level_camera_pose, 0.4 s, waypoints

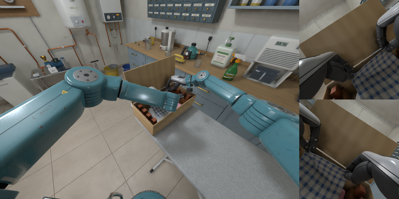R 129 405 537, -39 91 16, -58 -38 72, 0, tips 15 44 123, 21 54 125, 4 52 125. L 15 406 442, -7 91 41, 59 37 -72, 0, tips 15 -46 124, 27 -48 125, 4 -48 125. Base. Head 6 43. Camera 1396, 0 68 73, 100 0 0
R532601384461591516442462572000t500500500i500500500m500500500 L504602360493591541559537428000t500500500i500500500m500500500 B500500500 E500500

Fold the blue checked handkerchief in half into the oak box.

R535604381t502514494i499488496m500495498 L506604357493591541559537428000t502483492i493512495m501506497
